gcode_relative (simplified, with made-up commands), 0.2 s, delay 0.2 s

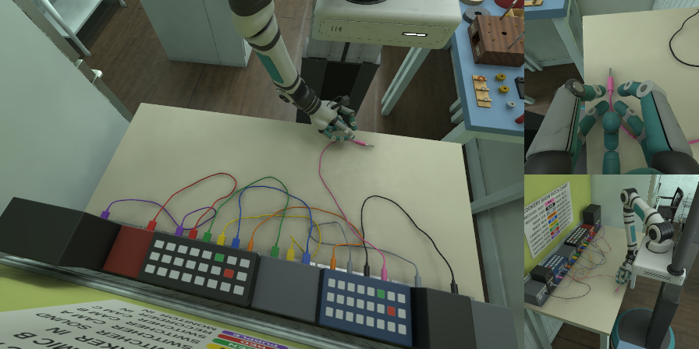R 261 53 40, 14 81 -58, 50 -56 -66, 25, tips 0 -28 146, 27 -9 147, 7 10 147, 12 -17 93, -11 -4 147. Base. Camera 762 -85 735, -39 -15 -91, -21 97 -7

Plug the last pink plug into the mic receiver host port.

G91 G1 X2.1 Y9.4 Z-12.0
